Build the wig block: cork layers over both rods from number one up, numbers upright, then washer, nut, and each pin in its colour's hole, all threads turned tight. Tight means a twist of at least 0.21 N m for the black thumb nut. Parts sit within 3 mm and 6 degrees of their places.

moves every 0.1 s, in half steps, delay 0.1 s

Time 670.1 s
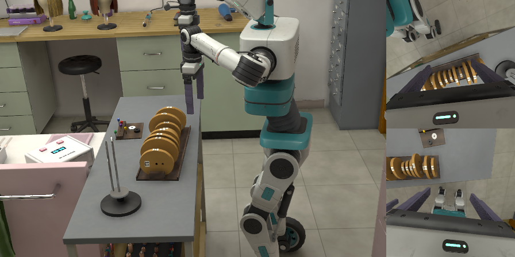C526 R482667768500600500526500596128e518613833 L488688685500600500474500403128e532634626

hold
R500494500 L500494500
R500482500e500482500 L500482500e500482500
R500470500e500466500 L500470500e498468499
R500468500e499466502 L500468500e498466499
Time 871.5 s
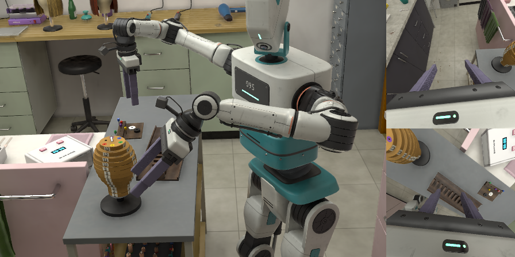C526 R431677675499600500463500593065e466631736 L453664518430571492489501599091e573631513

R482554587500520500500
R482554587501522498500
R482554587501522498500
R482552587500520500500
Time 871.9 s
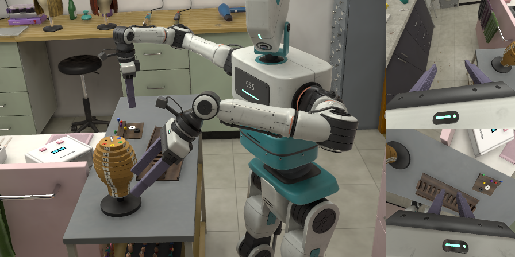C526 R427689694500600500479500598039e473641748 L453664518430571492489501599091e573631513

R482552587502520501500
R482552587502522501500
R482554587502522501500
R482554587502520501500
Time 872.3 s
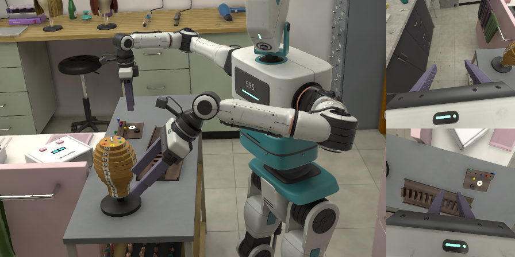C526 R422701714500600500495500600039e481648756 L453665518430571492489501599091e573631513

R482552587500520500500
R482552587500522500500
R482554587502522501500
R482554587502520501500
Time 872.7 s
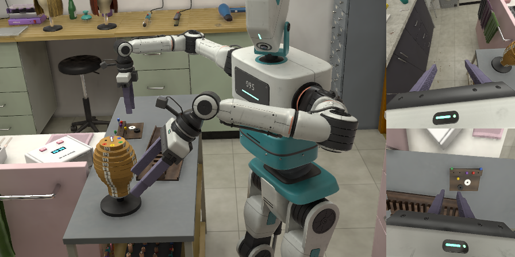C526 R418713733500600500512500599039e487651761 L453664518430571492489501599091e573631513

R482552578502518501500
R486548564502516501500
R491544541502512501500
R495538520
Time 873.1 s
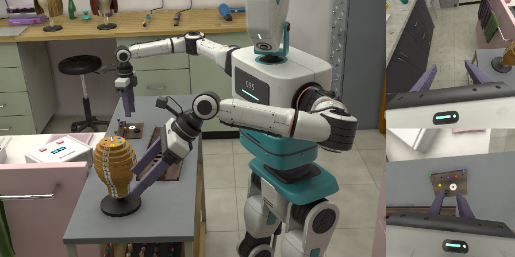C526 R415723748501600500524500597039e489652761 L453664518430571492489501599091e573631513

R496528507
R499518502499500502500
hold
hold
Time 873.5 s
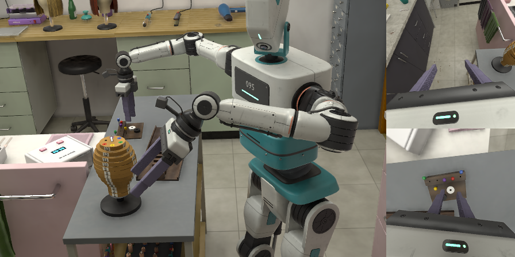C526 R414730751500600500526500597039e488653761 L453665518430571492489501599091e573631513

hold
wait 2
R500504500
R500510500
R498516499
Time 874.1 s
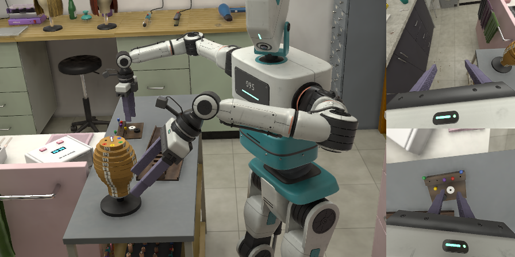C526 R414730751500600500526500597039e488653761 L453664518430571492489501599091e573631513

R498524499
R500536500
R502544501
R500536500
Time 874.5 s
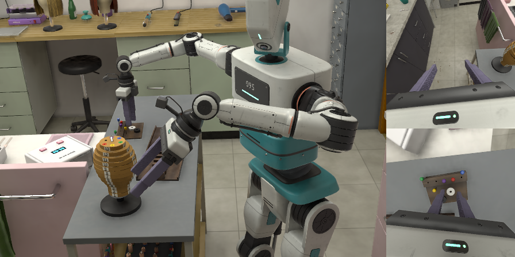C526 R414736751500600500526500597039e487653760 L453664518430571492489501599091e573631513

R500522500
R501510498
hold
hold
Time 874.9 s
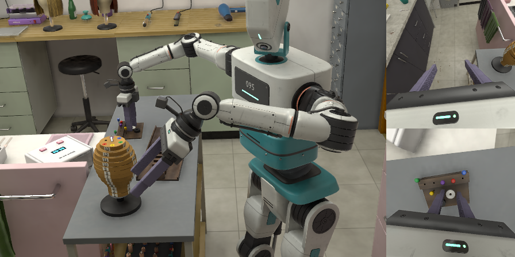C526 R414742751500600500526500597039e486653760 L453664518430571492489501599091e573631513

R500500500500500500478
hold
R500502500
hold
hold
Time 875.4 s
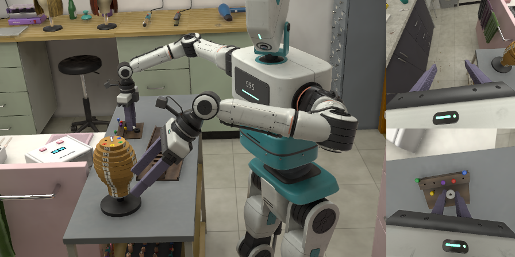C526 R414742751500600500526500597027e486654760 L453664518430571492489501599091e573631513

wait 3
R500484500
R500462500
R500432496
R499412490
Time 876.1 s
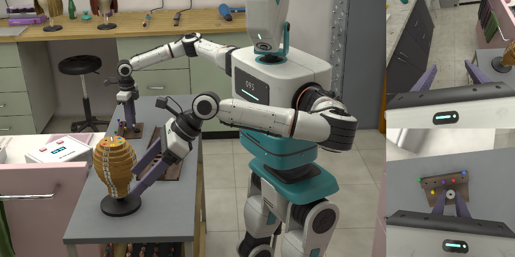C526 R414738751500600500526500597027e487653760 L453665518430571492489501599091e573631513

R499404476
R501406461501502498500
R501408449
R501408444
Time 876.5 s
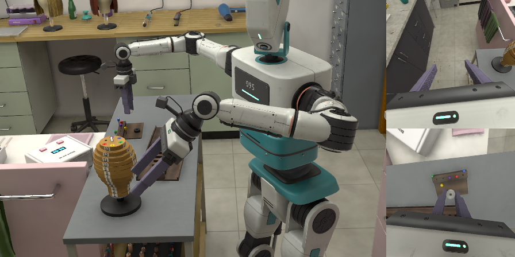C526 R414717746500600500527500596027e488652761 L453664518430571492489501599091e573631513

R501408444
R500410443498502499500
R501414442
R500418439e466472472
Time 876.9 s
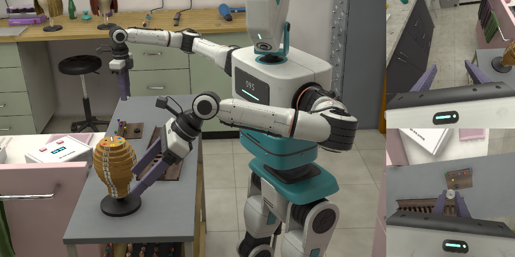C526 R415696733500600500528500596027e483649758 L453664518430571492489501599091e573631513

R500426434e465468469
R501436430500502500500e466468467
R501446426e469472467
R503454419e467464461
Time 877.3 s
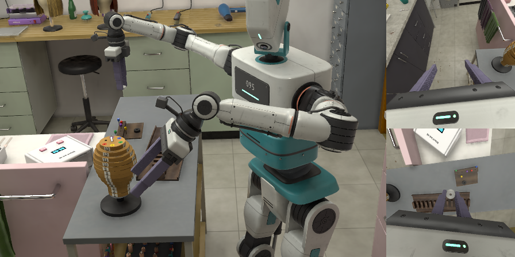C526 R415680719500600500529500596027e476643751 L453665518430571492489501599091e573631513

R501464414
R501472411
R500484404498502499500
R501494400e472466450
